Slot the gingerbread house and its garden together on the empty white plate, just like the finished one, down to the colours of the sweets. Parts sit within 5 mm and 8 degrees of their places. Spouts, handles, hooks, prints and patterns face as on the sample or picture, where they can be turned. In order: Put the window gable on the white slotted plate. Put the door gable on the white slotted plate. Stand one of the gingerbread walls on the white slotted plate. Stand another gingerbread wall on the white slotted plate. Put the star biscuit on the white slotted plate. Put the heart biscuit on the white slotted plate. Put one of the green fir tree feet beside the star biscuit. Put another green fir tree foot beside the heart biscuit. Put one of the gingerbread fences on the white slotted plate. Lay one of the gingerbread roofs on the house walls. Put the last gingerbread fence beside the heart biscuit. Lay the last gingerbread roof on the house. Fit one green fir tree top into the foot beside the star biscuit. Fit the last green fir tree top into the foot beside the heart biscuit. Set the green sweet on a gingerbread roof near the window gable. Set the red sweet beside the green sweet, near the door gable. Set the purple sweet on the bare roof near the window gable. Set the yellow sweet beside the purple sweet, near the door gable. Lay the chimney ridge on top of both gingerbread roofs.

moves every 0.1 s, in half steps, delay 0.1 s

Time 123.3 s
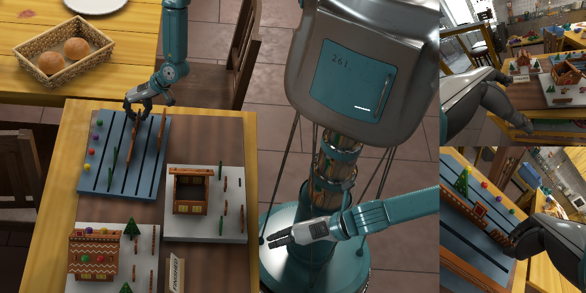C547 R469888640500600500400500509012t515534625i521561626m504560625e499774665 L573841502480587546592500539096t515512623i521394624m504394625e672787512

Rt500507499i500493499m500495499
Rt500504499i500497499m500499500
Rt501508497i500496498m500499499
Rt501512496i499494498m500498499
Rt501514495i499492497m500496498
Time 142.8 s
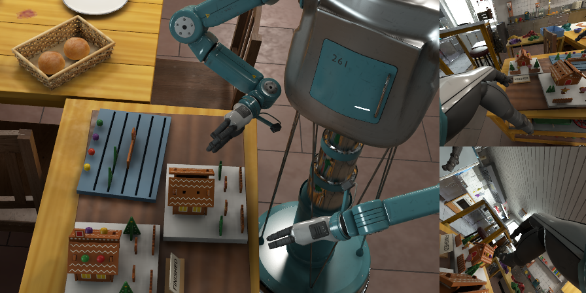C547 R522836565438564455467427440024t515519625i515573626m506544574e503794640 L573841502480587546592500539096t515512623i521394624m504394625e672787512

R417522515503536468500t500510500i500494500e486472521
R419532515503536468500t500502499i500496499e489474515
R423538513505534467500t500505499i501492498m500500498
R423542513505534465500t500503500i500499500m500500501
R425544512505536465500t500503500i500498500m500499500
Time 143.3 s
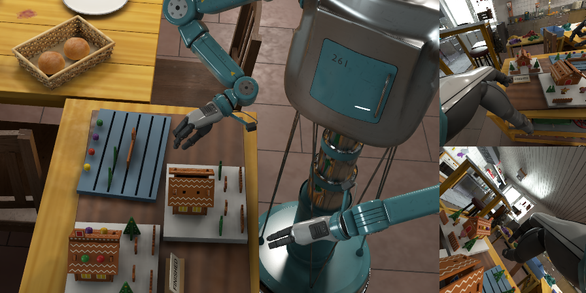C547 R501842570450583476430445455007t515529624i516560625m506544574e499787645 L573841502480587546592500539096t515512623i521394624m504394625e672787512

R425546512505536467500t500500501i500503501m500500501
R425548512505534467500t500501500i500502500
R425548512503534468500
R425548512503534468500
R425550510505534467500e496496480
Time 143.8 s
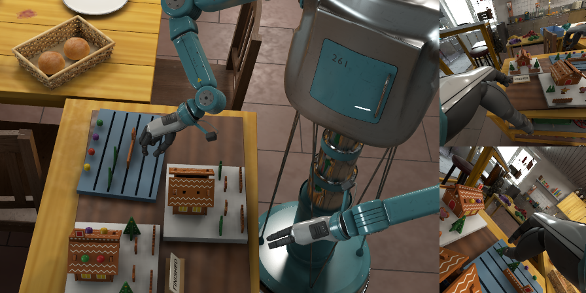C547 R481855574473596492406472481005t515532624i516561625m506544574e498784646 L573841502480587546592500539096t515512623i521394624m504394625e672787512

R421554513505532467500e498500474
R419554515504528474500e502508474
R421550515502520482500e506514471
R433542512501512490500
R451532510
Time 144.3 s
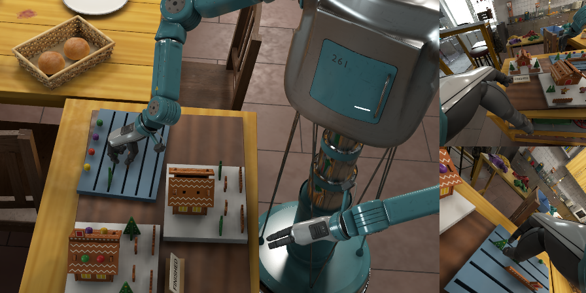C547 R461870578498600500400498507005t515532624i516561625m506544575e498785639 L573841502480587546592500539096t515512623i521394624m504394625e672787511

R473522508
hold
R498502500500500500500
hold
hold
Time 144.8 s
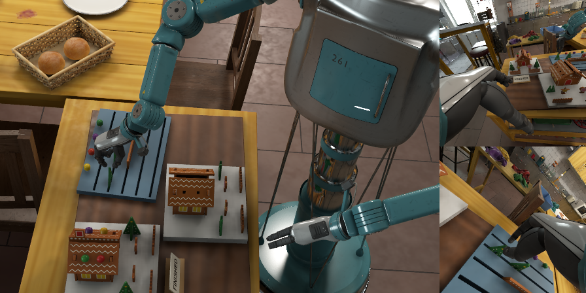C547 R454875579500600500400500509005t515532624i516561625m506544575e499788636 L573841502480587546592500539096t515512623i521394624m504394625e672787512

hold
R500514500
R498526500500498500500
R500530500
R500526500
